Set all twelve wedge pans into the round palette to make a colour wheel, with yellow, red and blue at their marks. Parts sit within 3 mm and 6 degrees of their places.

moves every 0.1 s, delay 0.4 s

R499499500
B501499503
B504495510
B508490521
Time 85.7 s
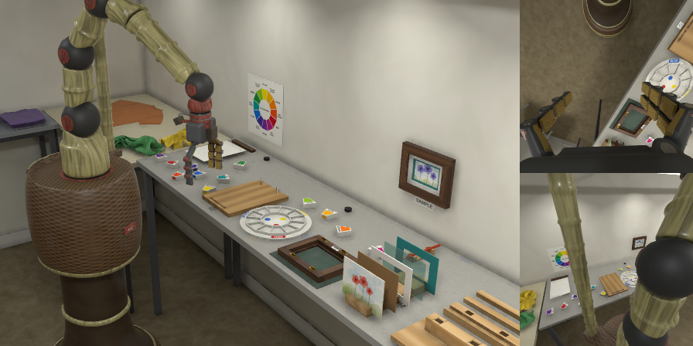C522 R458682688499600500545500589132e382556734

B512486532
B517481542
R499498499 B521477551
B524473559
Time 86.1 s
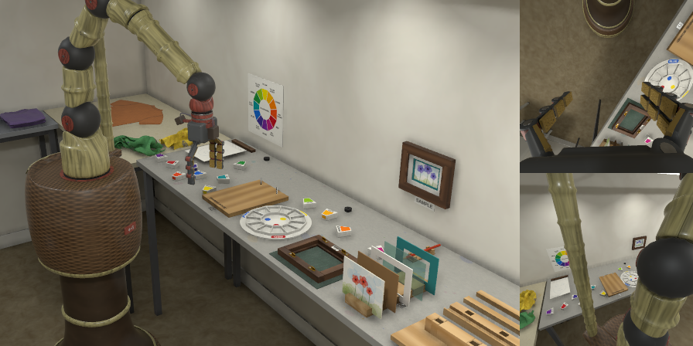C522 R461682689499600500543500590132e384557733

B527471567
B530468573
B532466578
B534464581
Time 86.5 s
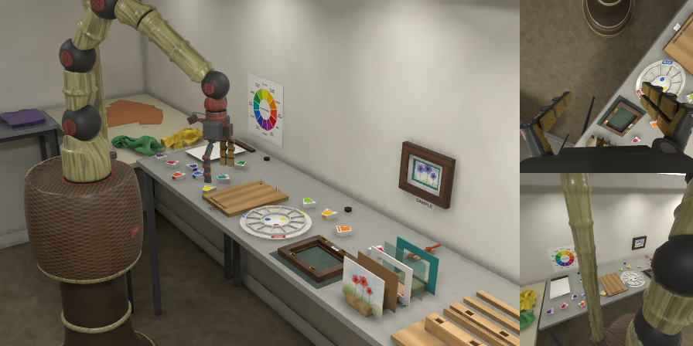C522 R473682694499600500530500596132e390557727

B535464584
B535464585
B535464584
B534464581
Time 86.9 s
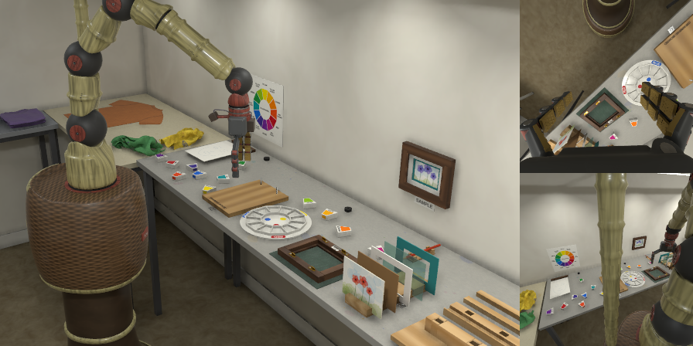C522 R489682706499600500508500600132e402557721

B532466578
B530468573
B527471566
B524474559
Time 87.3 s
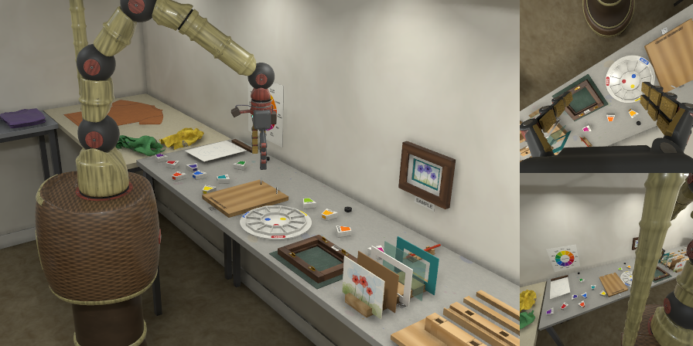C522 R505682723499600500484500599132e416557716

B520478551
B517481541
B512486531
B508491521
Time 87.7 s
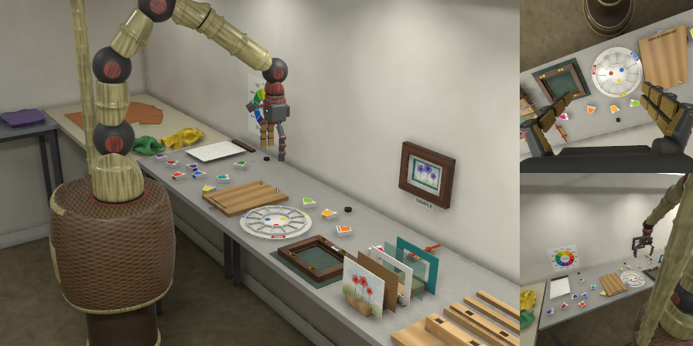C522 R514682739499600500465500594132e428556715

B504496510
hold
hold
hold
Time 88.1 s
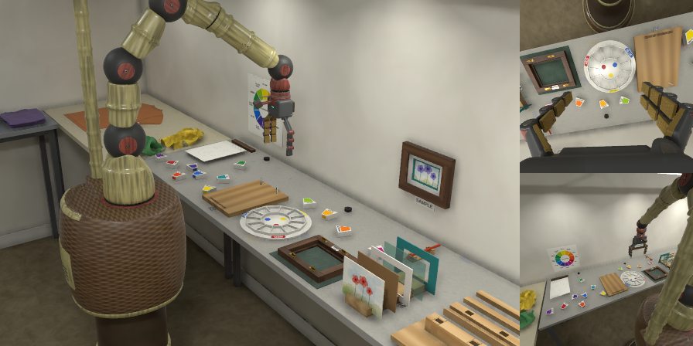C522 R517682748499600500456500590132e433556716

hold
R502502501500501500460
R505507506500501500460
R512520516500503500460
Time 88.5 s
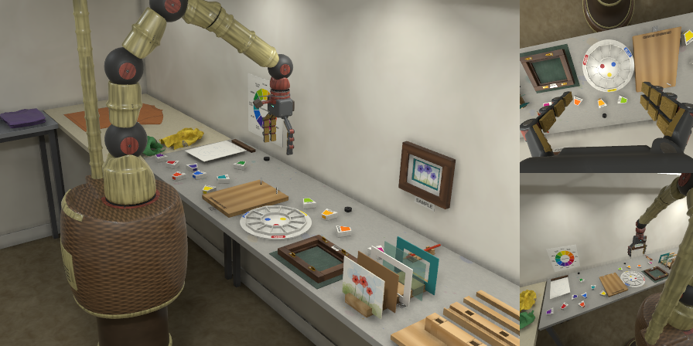C522 R517682748499600500456500590132e434556716

R521533527500505500500
R529547538500506500460
R535556545501506499460
R535560546501506499460
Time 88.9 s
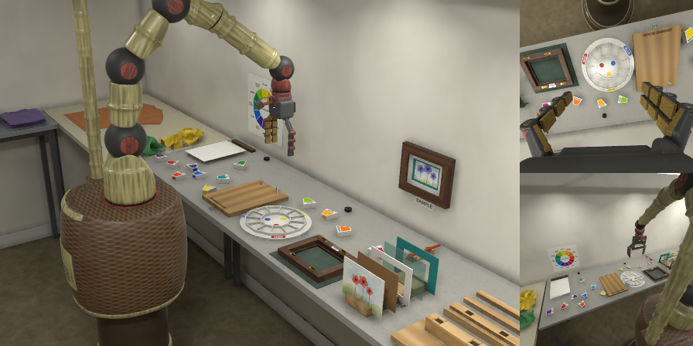C522 R519685751499600499458500591127e439559718

R532558543501506498460
R527553538501506498463
R522548531502506498500
R517540522502505499500
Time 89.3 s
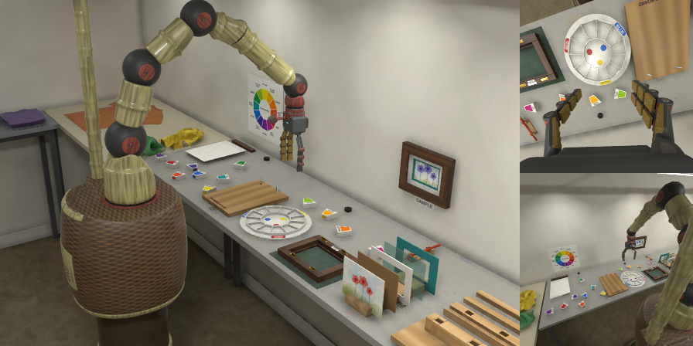C522 R533708769498600499466501594093e459574732

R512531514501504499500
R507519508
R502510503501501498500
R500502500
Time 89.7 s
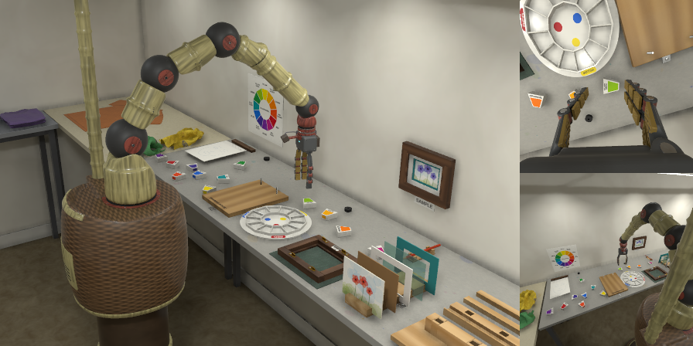C522 R543729783499600499474501597067e472591743

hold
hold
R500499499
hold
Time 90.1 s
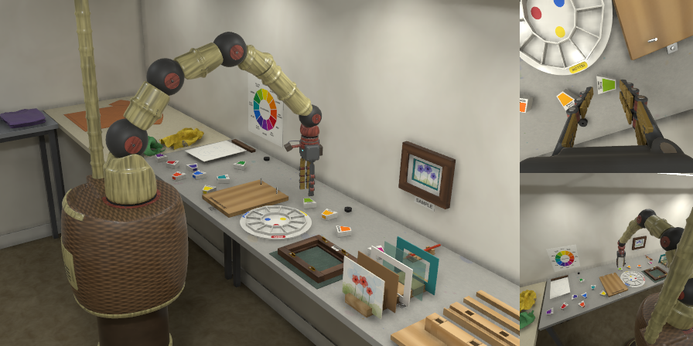C522 R545735785500600499476501597056e475596745

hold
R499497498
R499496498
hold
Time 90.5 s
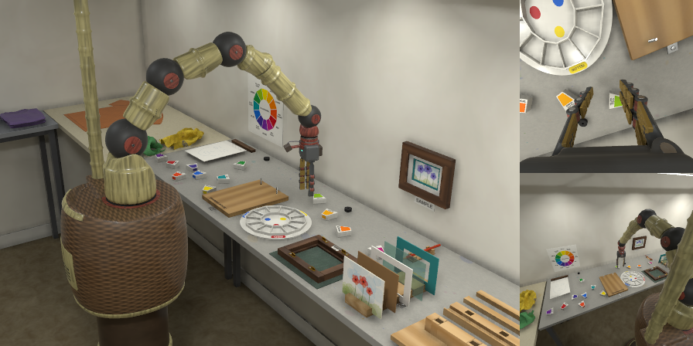C522 R545735785500600500476500597056e475596745

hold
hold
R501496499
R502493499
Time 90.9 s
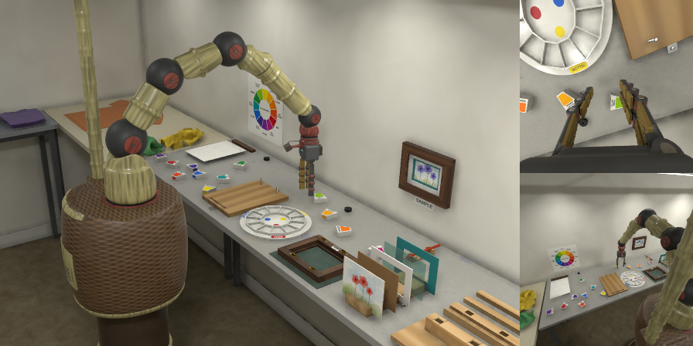C522 R545734785500600500476500597056e475596745

R507489500500501500500
R511486501
R516486502
R518489502500501500500
R516494501
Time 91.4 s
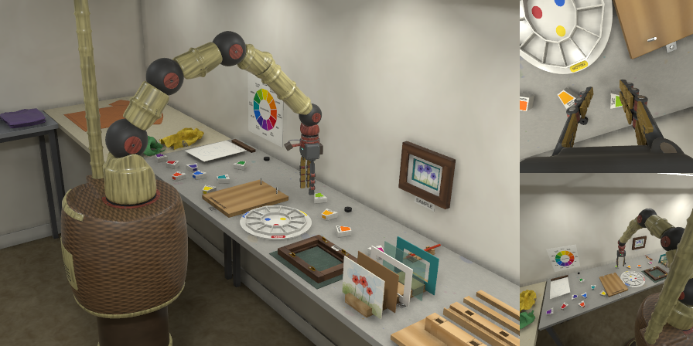C522 R546732785500600500477500597056e475595745

R513499501501501500500
R510501501501501500500
R507502500
R503502499
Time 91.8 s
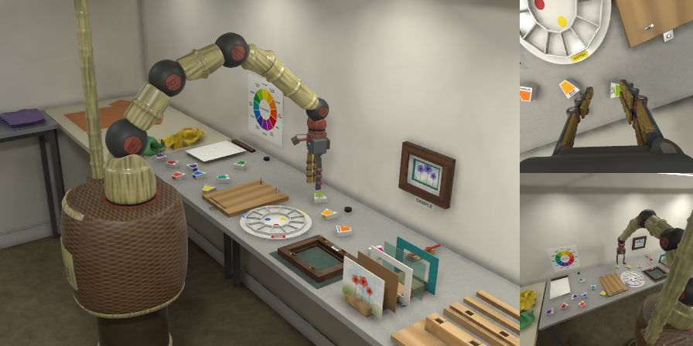C522 R553729787500600499478501598056e477598745

R501501499
hold
hold
hold
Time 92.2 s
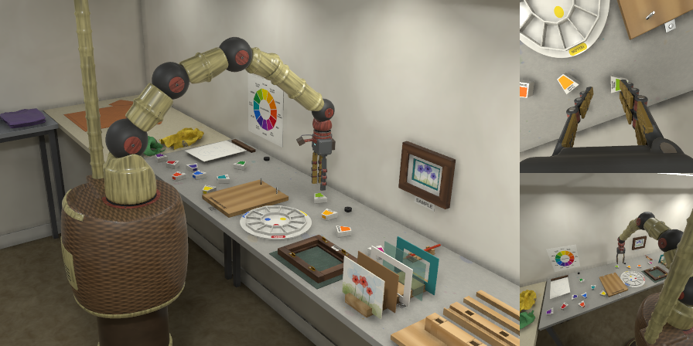C522 R557730787500600500479500598056e480600745

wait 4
R499498500
hold
R499498501
hold
R499498500
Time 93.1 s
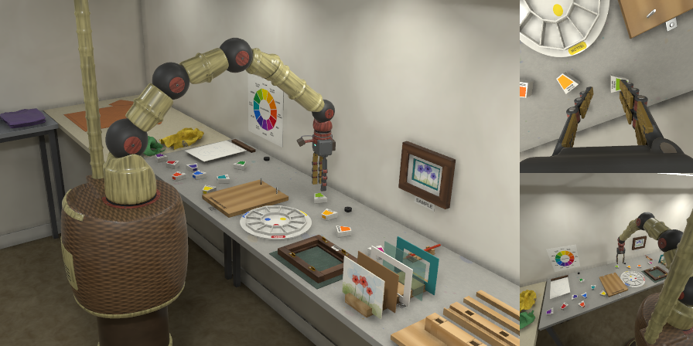C522 R557730787500600500479500598056e480601745

hold
hold
hold
hold
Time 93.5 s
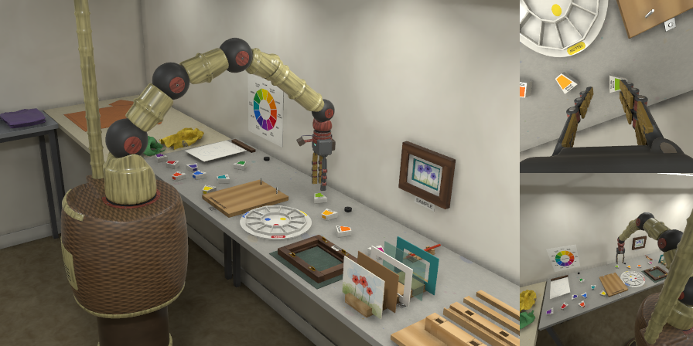C522 R556730788500600500479500598056e480601746

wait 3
R499499500
R499499501
R499500501
R500499500500501499500
R499499500
hold
hold
R500498498
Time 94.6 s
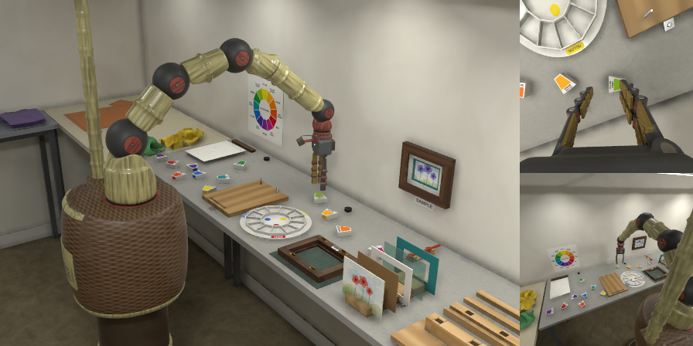C522 R556731789500600500479500598056e480601746

hold
hold
hold
R499497500
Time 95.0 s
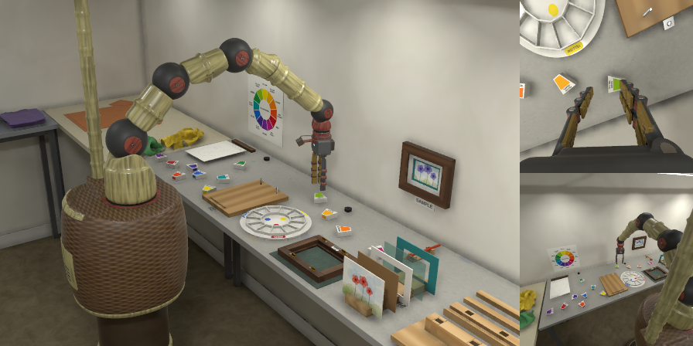C522 R556731789500600500479500598056e479601746

R499496501
R499494504
R499493506
R499495509500501500500
R499499510
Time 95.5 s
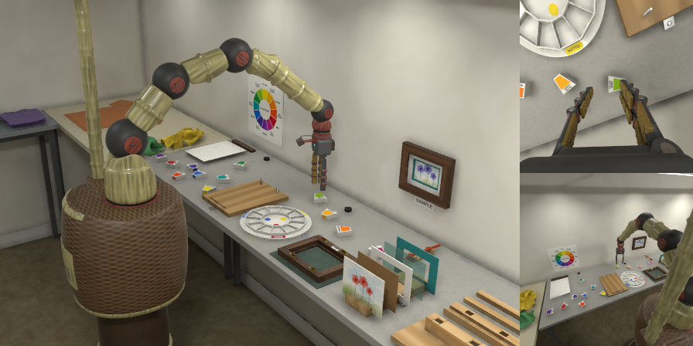C522 R556730789500600500480500598056e479601746

R499506509
R500511507500501500500
R499516505
R500515503
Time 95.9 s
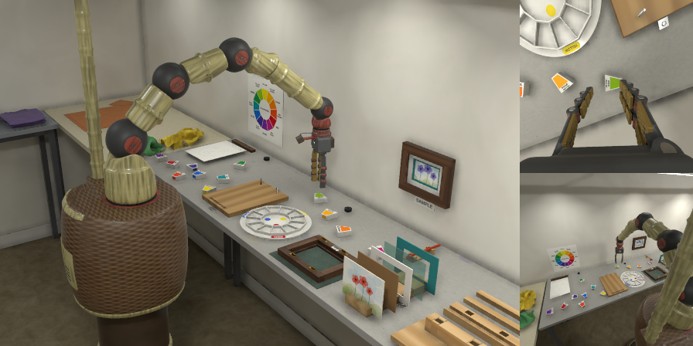C522 R556729793500600500480500598056e479602748

R499511501
R499506499
R499501499
hold
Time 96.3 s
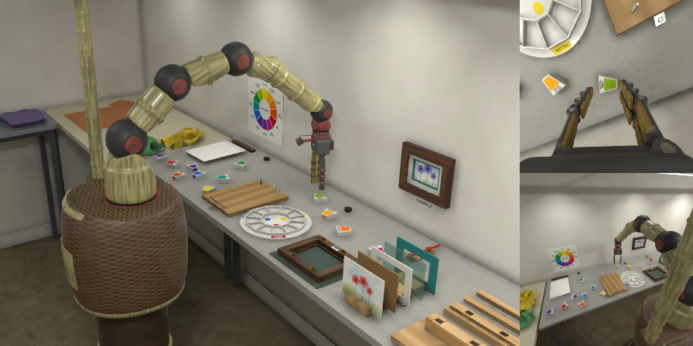C522 R556735796500600499481501598056e481607751

hold
hold
hold
hold
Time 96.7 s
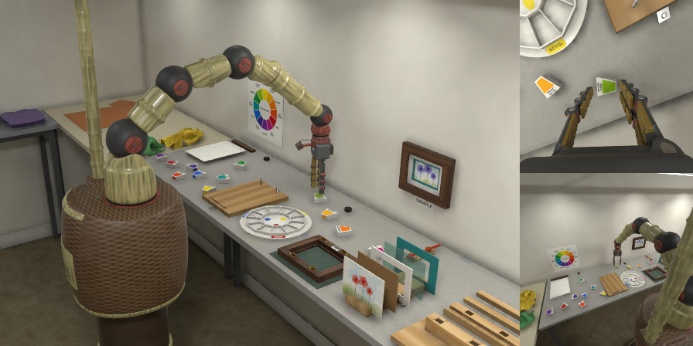C522 R556738796500600499481501598056e481608751

R499504499
R499511499501501500500
R499516499
R500515499500500500490
R500509499
R499504499
hold
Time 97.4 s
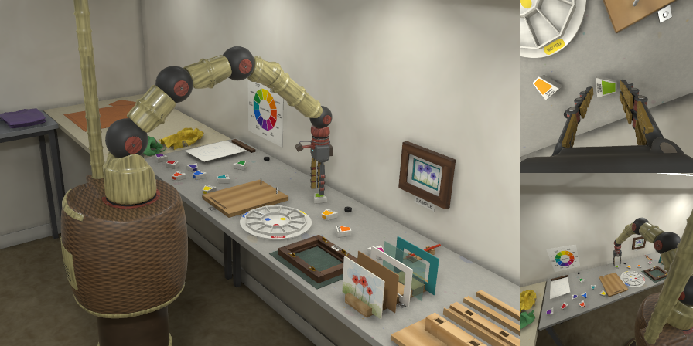C522 R556741796500600500482500598056e482610752

hold
R500498499
R500498499500500500492
hold
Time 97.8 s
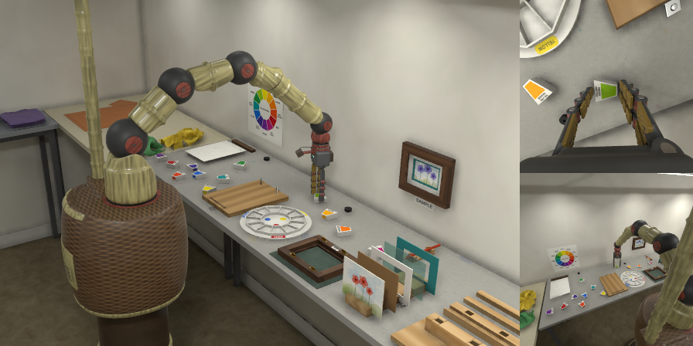C522 R556745797500600500482500598052e483612752

hold
hold
hold
R499498499500500500504
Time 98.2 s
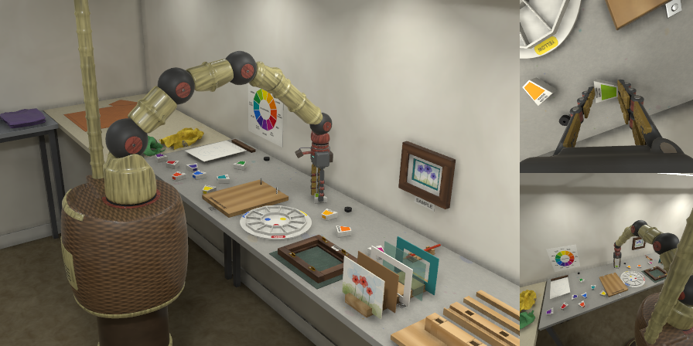C522 R556745797500600500482500598047e483613752

hold
hold
hold
hold
hold
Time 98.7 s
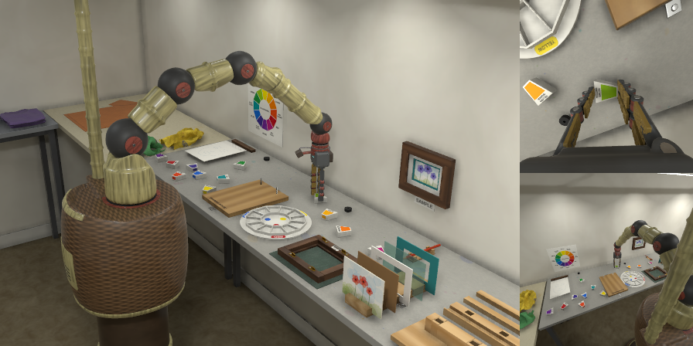C522 R556745797500600499482501598047e483613752

hold
R500492498
R499485498
R498473497501497500500
R496465496500491500500
R491463492500480500500
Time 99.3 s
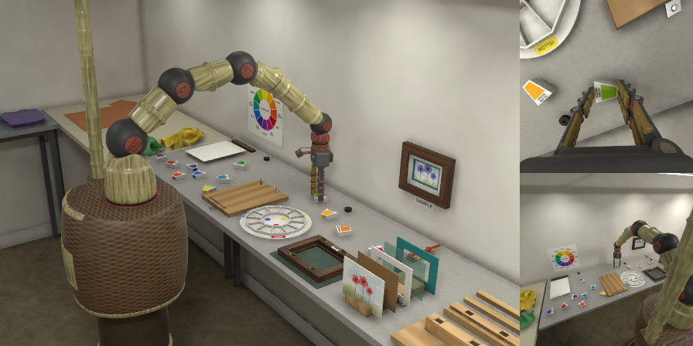C522 R556745797500600499482501598047e483612752

R485469487500469500500
R480480481500460501500
R478489478499456501500
R475497477499454500500
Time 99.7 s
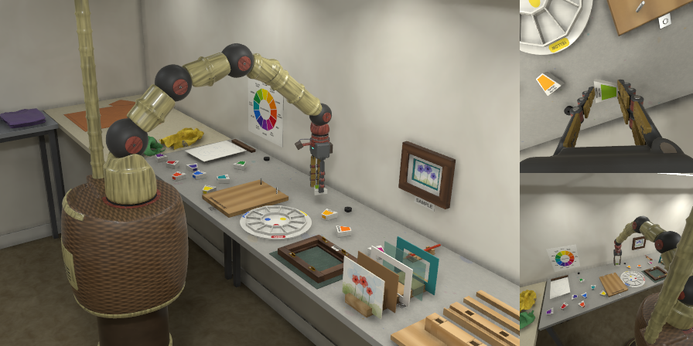C522 R554733795501600500468500595047e479603750

R475498478500454500500
R474498478500454500500
R474498477499454500500
R475499477499454500500
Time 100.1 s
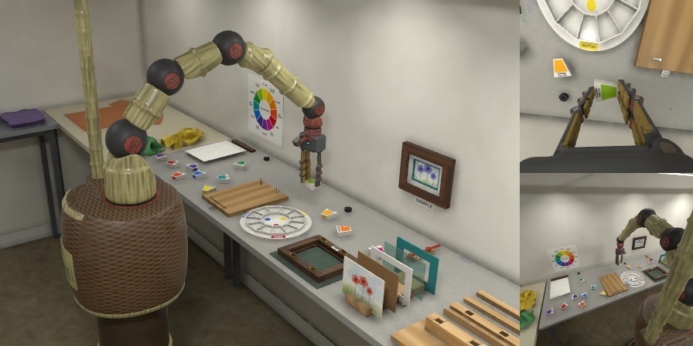C522 R546728787500600500420500560047e473593745

R475499477499454501500
R477500478499453501500
R478503480500454500500
R481506483500456500500
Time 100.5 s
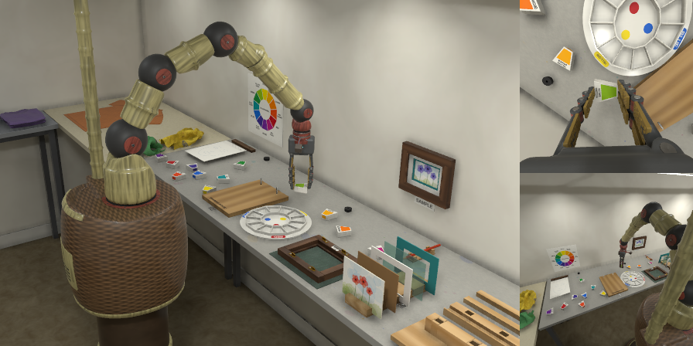C522 R535728778501600500400501498047e467586740

R483510485500458500500
R488512489499465500500
R492512492500474500500
R495508496500484500500
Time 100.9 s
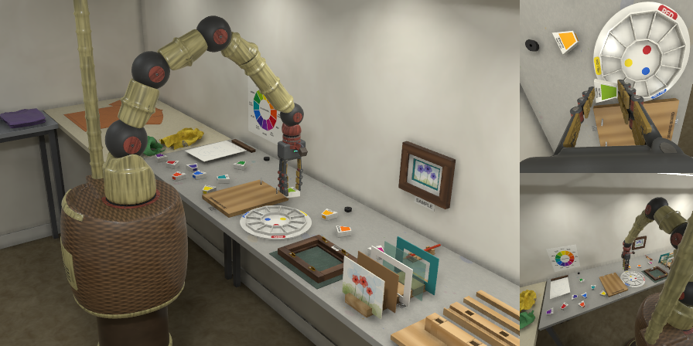C522 R526730770500600500422500437047e463582736

R497504497500492500500
R499500498500497500500
hold
R500498499
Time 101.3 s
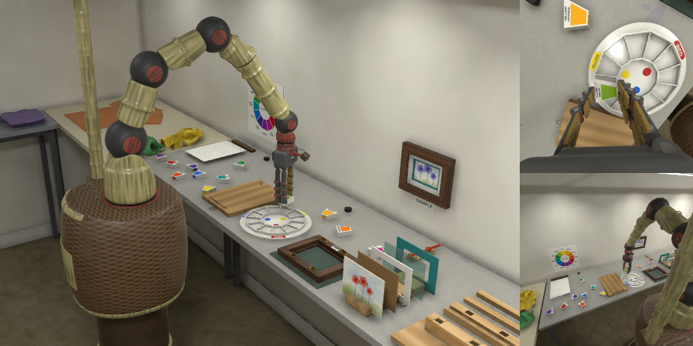C522 R523735767500600500452500412047e464583736

hold
hold
hold
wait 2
R501503499500499500500
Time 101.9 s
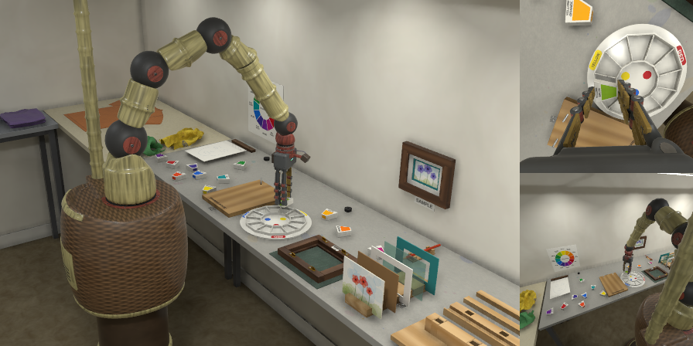C522 R522735767500600500455500411047e464584736

R502508499
R502511499500499500500
R501510499
R499510498
R499509498501500499510
R499506498501500499505
R499503499500500500509
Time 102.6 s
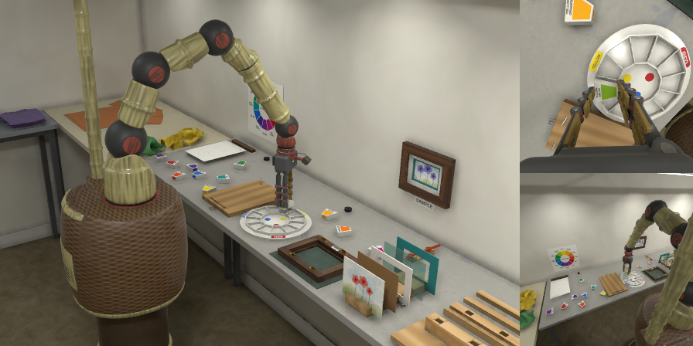C522 R523739767499600500456500410047e467587737

hold
R500499499
hold
hold
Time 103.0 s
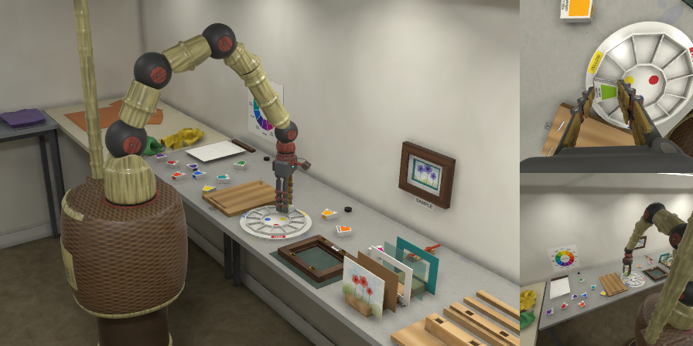C522 R523743767500600501456501410049e468589738

hold
R499493499
R498487501
R496477507
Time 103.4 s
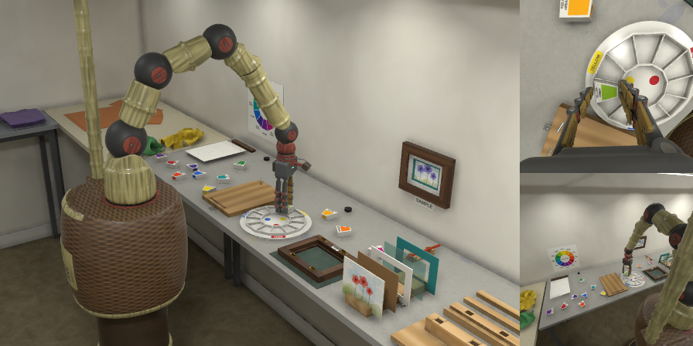C522 R523743767500600500456500410056e468589738

R492470516
R488468531
R482473544
R478482555
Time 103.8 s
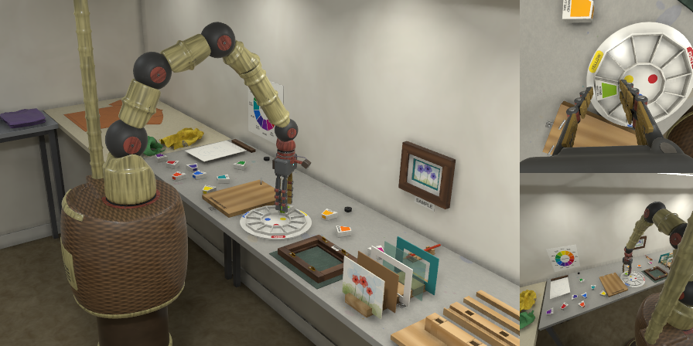C522 R523739768500600500456500410056e466586737

R476491560
R475497561
R475498561
R475498561
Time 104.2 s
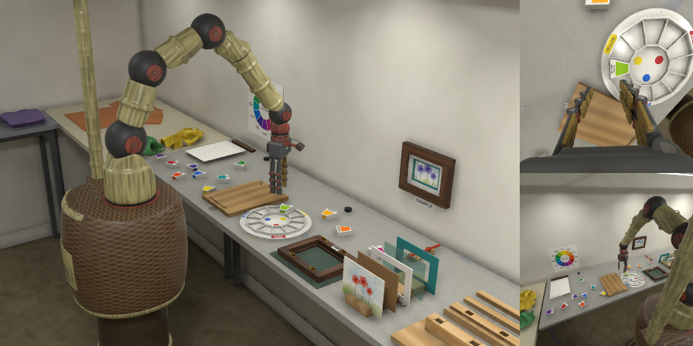C522 R516728785500600500456500410056e458581744

R475498561
R476498561
R475499561
R475498561
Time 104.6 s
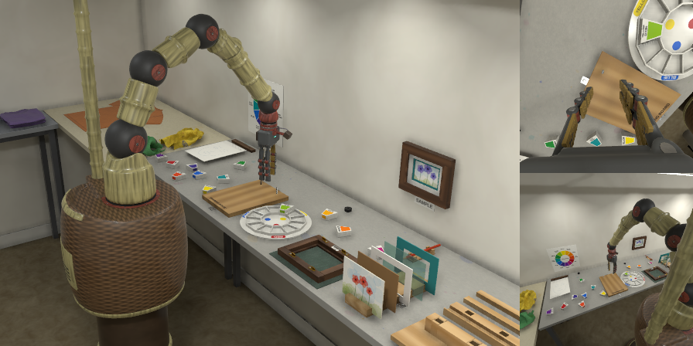C522 R506728811500600499456499410056e452585757

R475498561
R476498560
R476499560
R477501557
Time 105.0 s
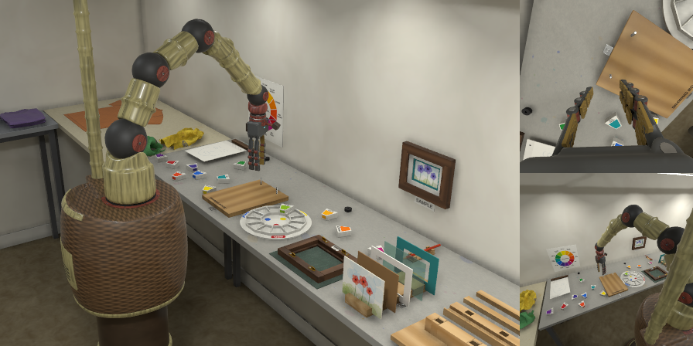C522 R496728837500600499456499410056e448591770

R478504553
R481509544
R485513537
R489516526
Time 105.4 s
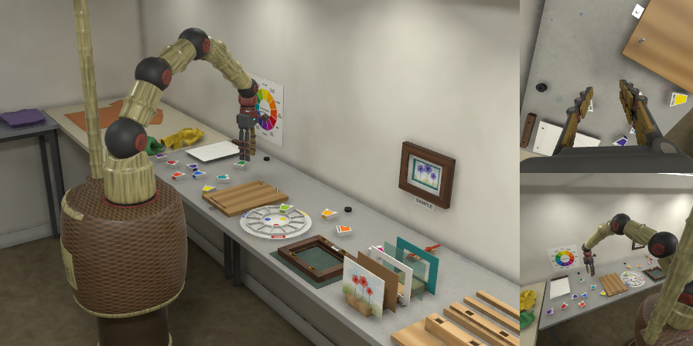C522 R486728862500600499456499410056e443602784

R493515518
R496510509
R497506503
hold
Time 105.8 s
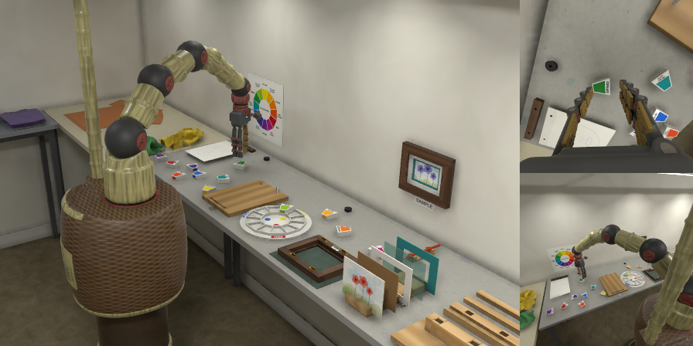C522 R479734879500600499456499410056e440615794

R499499499
hold
hold
hold
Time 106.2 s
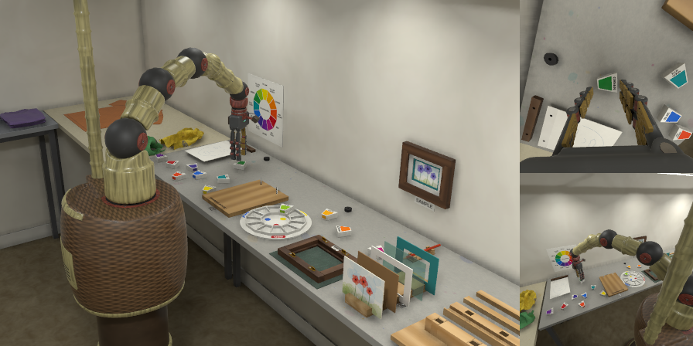C522 R478738882500600499456500410056e440618796

hold
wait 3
R500497498
hold
hold
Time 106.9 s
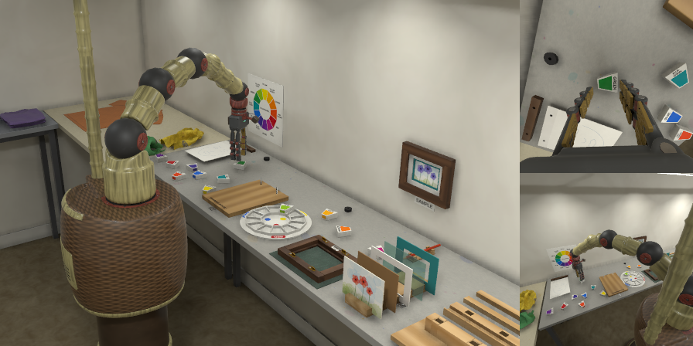C522 R478738882500600500456500410056e440619796

R499498498
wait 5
R502503495500499500500
R504508493
R503511494
R501509497
R499508498
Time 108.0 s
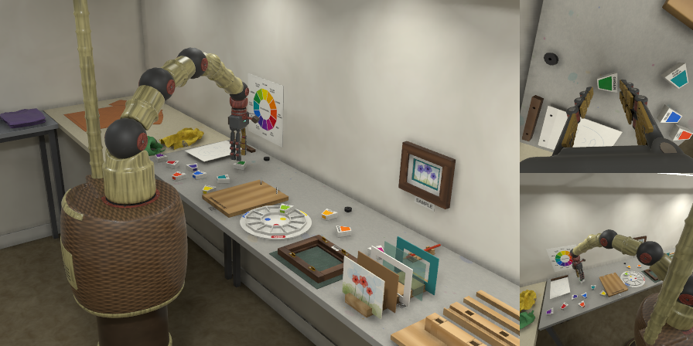C522 R478738882500600500456500410056e440619795

R499508498501500500490
R499506499
R500503499
hold
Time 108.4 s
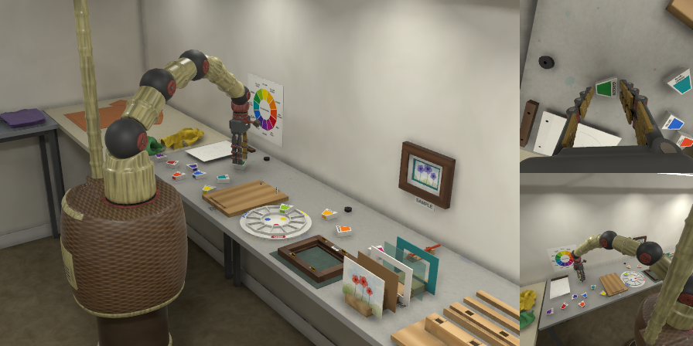C522 R479742880500600500457500410056e441621796

hold
R499497498500500500487
hold
hold
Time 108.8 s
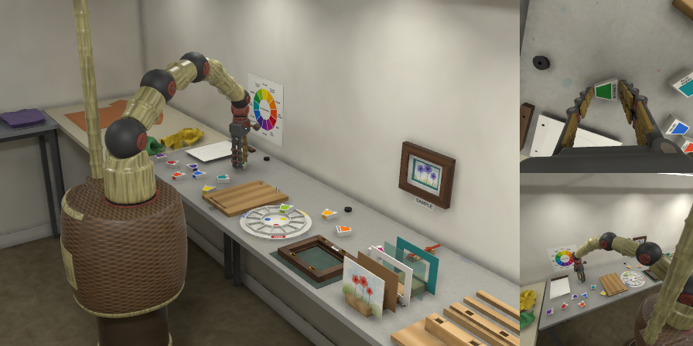C522 R479746880500600500457500410056e442622796

hold
R500498499500500500493
hold
R499498499500500500504
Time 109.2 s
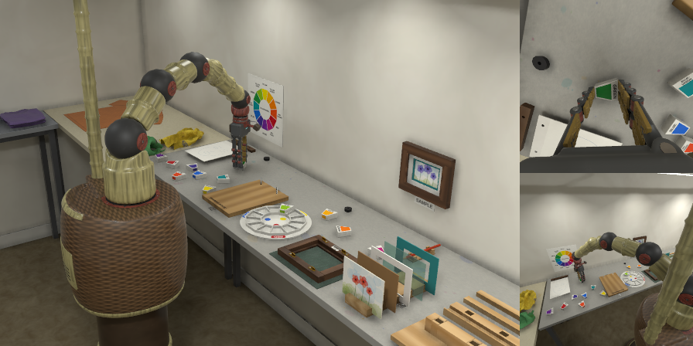C522 R479745880500600500457500410047e442622796

R499498498
hold
hold
hold
